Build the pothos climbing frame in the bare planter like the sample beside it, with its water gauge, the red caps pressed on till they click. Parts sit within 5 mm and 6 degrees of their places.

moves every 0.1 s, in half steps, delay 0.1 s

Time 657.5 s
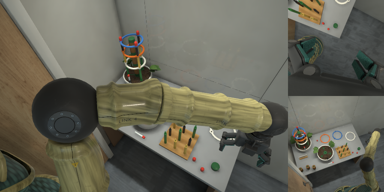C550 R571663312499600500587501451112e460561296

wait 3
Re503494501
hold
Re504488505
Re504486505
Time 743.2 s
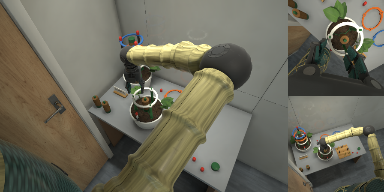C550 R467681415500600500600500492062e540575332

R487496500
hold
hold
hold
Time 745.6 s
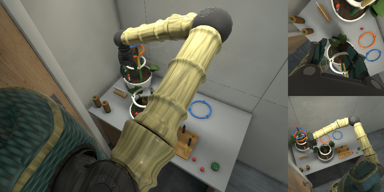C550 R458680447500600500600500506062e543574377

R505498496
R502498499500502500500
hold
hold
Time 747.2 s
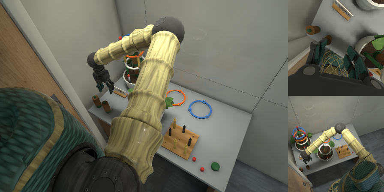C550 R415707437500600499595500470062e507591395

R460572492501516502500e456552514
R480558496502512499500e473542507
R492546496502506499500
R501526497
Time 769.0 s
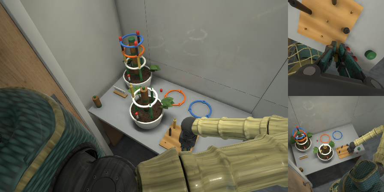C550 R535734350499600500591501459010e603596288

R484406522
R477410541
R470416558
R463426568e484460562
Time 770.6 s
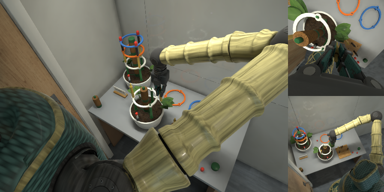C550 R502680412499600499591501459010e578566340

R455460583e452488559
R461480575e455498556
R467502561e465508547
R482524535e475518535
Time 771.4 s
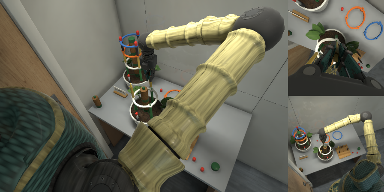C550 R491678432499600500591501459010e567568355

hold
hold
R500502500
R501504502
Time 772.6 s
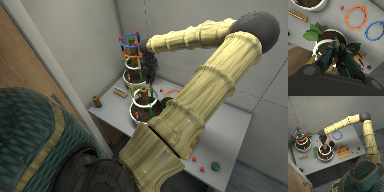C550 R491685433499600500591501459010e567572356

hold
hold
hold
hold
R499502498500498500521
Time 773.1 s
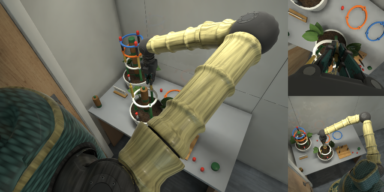C550 R491685433499600500591501459010e566572357

hold
hold
hold
R500480500
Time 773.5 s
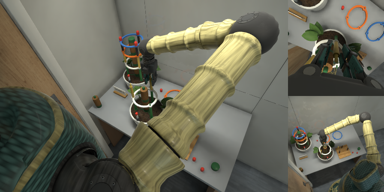C550 R491686432499600500591501460031e567572357

R500450500e504476486
R498422501e506464479
R500404500500494500500e505454475
R506412492502486499500e511458469
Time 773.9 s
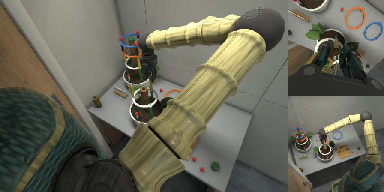C550 R491673432499600500592501460031e568564352

R516438478502476499500e523474461
R530476463502470499500e534494456
R541516451502466499500e543514451
R546544446503462501500e547528449
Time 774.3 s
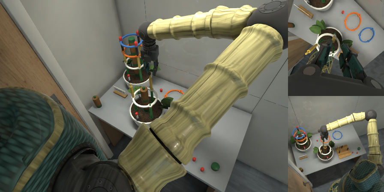C550 R496663427499600502598501478031e575562342

R546554446503462501500e545532450
R544556446502462499500e543534451
R542556447502462499500
R542554449502464499500
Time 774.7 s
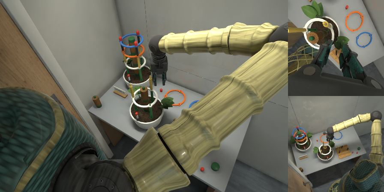C550 R506675415498600504600502508031e585569331

R542554449503464501500
R544556446503462501500e535536445
R542554447502464499500e533536445
R542556447504464499500e531534444
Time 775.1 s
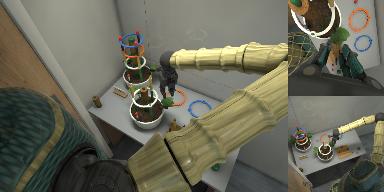C550 R516687403496600505593502536031e592576319

R541556449504462501500e527532445
R539560450502464499500e524532450
R536568455502470499500e519534460
R528576468502478499500e512534479
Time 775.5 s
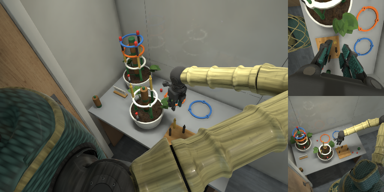C550 R525700392494600507580501560031e597584308

R515580483e501536508
R505572494e496538520
R499558498
R498536501
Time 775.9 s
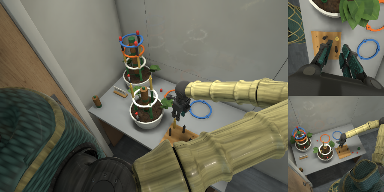C550 R528717388494600507576500566031e597591311

R497514499500500500500
R498500501
hold
hold
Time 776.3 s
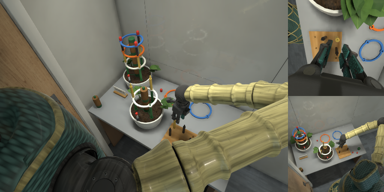C550 R528720388494600507576500566031e597592312

hold
R499526503
R495554504
R495570504
R495568506e491544526
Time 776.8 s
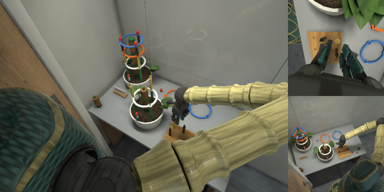C550 R528728389494600506576500565031e595597317

R497554503
R496538501
R498520501
hold
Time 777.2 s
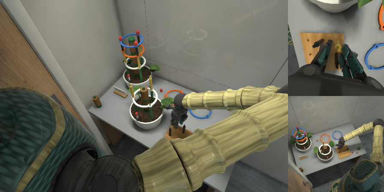C550 R527739390494600506576501565031e594603321

hold
hold
R498500501500500500468
R498500501
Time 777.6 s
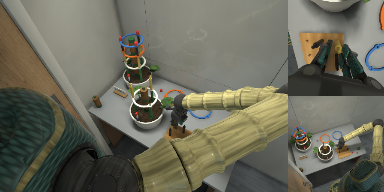C550 R527739390494600507576500565031e594603321

hold
hold
R500494500
R500466500
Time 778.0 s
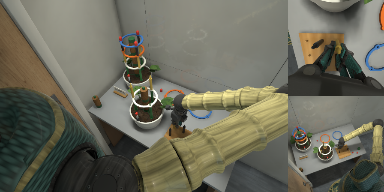C550 R527739390494600506576500565014e594602321

R498436501
R492412501e513454469
R486398502e509456470
R477396505e503450482
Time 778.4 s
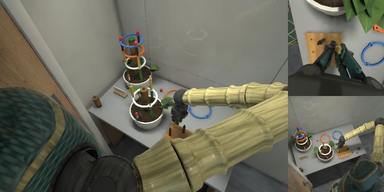C550 R526724390494600507576500565014e596593315

R465400509e498450494
R454404513e494450506
R444406514e488452516
R435414514e482456529
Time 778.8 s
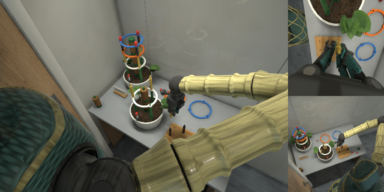C550 R518702392494600507576500565014e595582315

R430420518e477456539
R426424519e472456545
R426426519e468458546
R430436516e470464543
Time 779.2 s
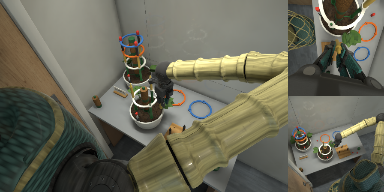C550 R503684396494600507576500566014e589572324

R438452516e473472540
R461488510
R483516505
R494518502
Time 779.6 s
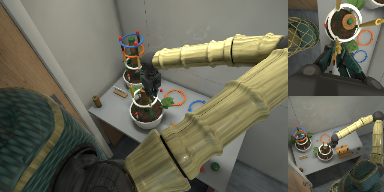C550 R492677398494600506575500566014e584569332

hold
R499500498
hold
hold
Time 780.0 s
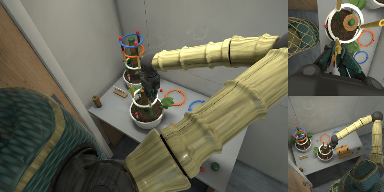C550 R491678398494600506575500566014e584570332

R500504500
R499506503
R498508501
R498510501
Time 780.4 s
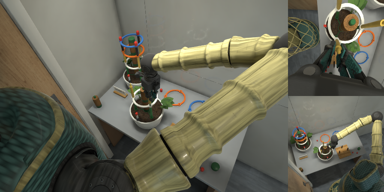C550 R491679398494600506575500566014e584570333

R500516500
R500520500
R500520500
R500518500e501516504
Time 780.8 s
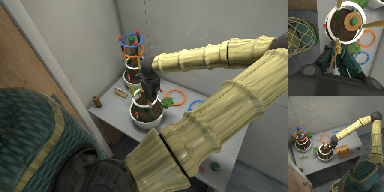C550 R491683398494600506576501566014e584572334

R498512501
hold
hold
hold
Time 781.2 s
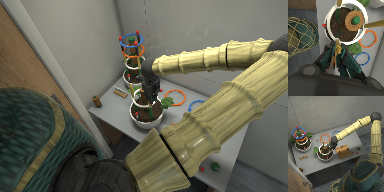C550 R491685398494600506575500566014e584573334

hold
hold
R500500500500500500519
hold
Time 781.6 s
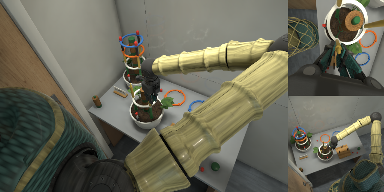C550 R491685398494600506576501566014e584573334

hold
hold
R499496498
R501470497
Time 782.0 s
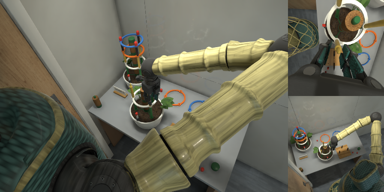C550 R492685398494600506575501566033e584573334

R503438497e507468475
R503414495498502501500e508458466
R505406494498506501500e507454462
R514424506497510499500e507462468
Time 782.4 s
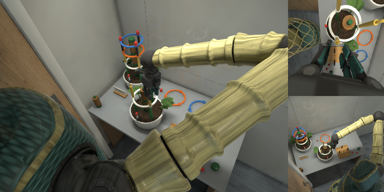C550 R493668397494600506577501564033e585565327

R527454519497514499500e504480480
R542500539497520499500e506504494
R555540554497524499500
R559562559497524499500
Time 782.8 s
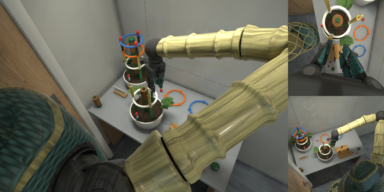C550 R502666405495600505585501552033e586565326

R554568556497524499500e499536523
R553570555499526498500e498542526
R555572556499526498500e496540527
R555570556500524500500e494538527
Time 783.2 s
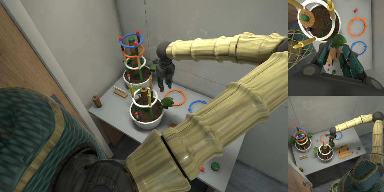C550 R514682417497600504594502535033e585573331

R554570556500524500500e491538530
R554570556499526498500e491540530
R554572556499526498500e488546533
R554570556499526498500e486546534
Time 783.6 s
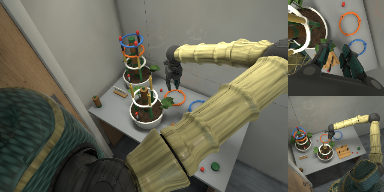C550 R526697430497600502599502516033e583582339

R555570556499526498500e484546535
R555570556499524498500e480550538
R554572556499524498500e477550539
R551570555499526498500e474550538
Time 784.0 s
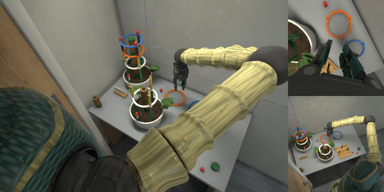C550 R538713442498600501600502497033e579593347

R551572555499526498500e474558538
R547576548499522498500
R541584542501518497500
R522588524e473568527
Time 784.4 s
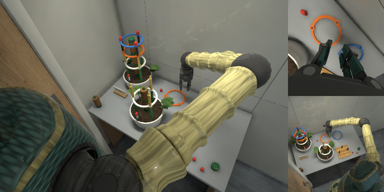C550 R549730453498600499598501480033e572606355

R507580510e480562517
R501566502e483544512
R498546501e487530511
R498524501e494518506
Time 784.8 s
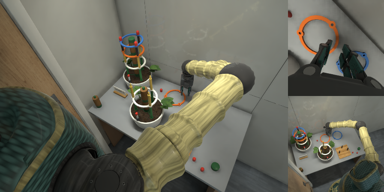C550 R550744455499600500598501479033e568617358

hold
hold
hold
R497518499
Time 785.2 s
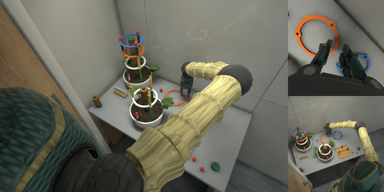C550 R550746454499600500598501479033e568617358

R498538501
R500546500
R500542500
R497534499e489532506
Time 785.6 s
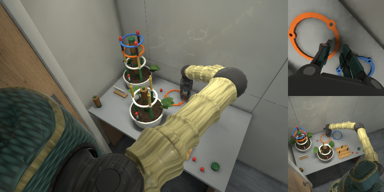C550 R550755454499600500598501479033e565623360

R497524499
R500512500
hold
hold
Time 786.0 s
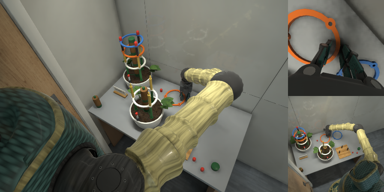C550 R550758454499600500598501479033e564627360

hold
R500498500500500500466
hold
hold
R497500499
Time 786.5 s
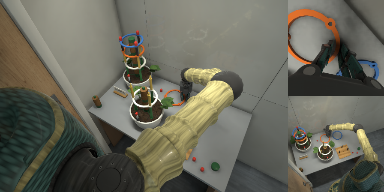C550 R550758454499600500598501479016e564626360

hold
hold
R500484500
R500456500
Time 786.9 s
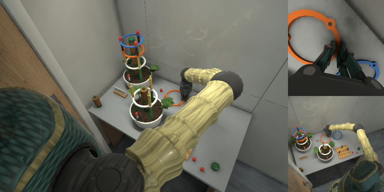C550 R550758454499600500598501479016e564625360

R501424502e524448488
R500406500498498501500e528442483
R497398499e526434483
R500394500498498501500e524430482
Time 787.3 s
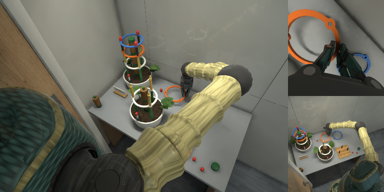C550 R550741454500600500598501480016e570612357

R498396501e521434481
R498394501498498501500e521438479
R498394501500496500500e519442479
R500396500e515440481
